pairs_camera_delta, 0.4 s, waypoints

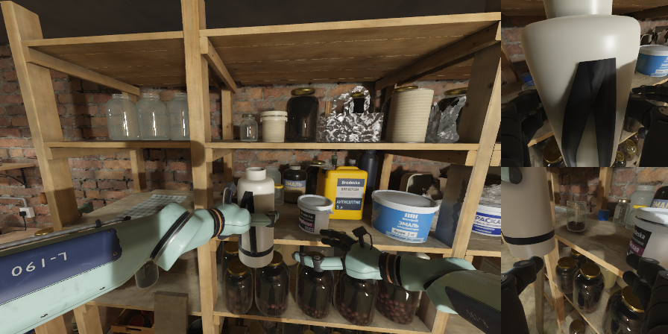R 199 247 522, -60 12 79, 79 -11 61, 128, tips 0 -76 176, 15 74 178, -15 74 178. L 14 132 510, 51 8 85, 85 10 -52, 100, tips 0 63 177, 15 -60 178, -15 -59 178. Camera 392, 0 -98 -18

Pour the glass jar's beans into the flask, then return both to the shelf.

R: position x=-21 y=-3 z=+13 rotation rx=+0.9 ry=-1.4 rz=-0.3 grip=+1 thumb thumb_x=+0 thumb_y=+0 thumb_z=+0 index index_x=+0 index_y=+0 index_z=+0 middle middle_x=+0 middle_y=+0 middle_z=+0 | L: position x=-16 y=+20 z=-24 rotation rx=+0.0 ry=+4.6 rz=+1.3 grip=-15 thumb thumb_x=+0 thumb_y=-24 thumb_z=-1 index index_x=+0 index_y=+19 index_z=-1 middle middle_x=+0 middle_y=+20 middle_z=-1
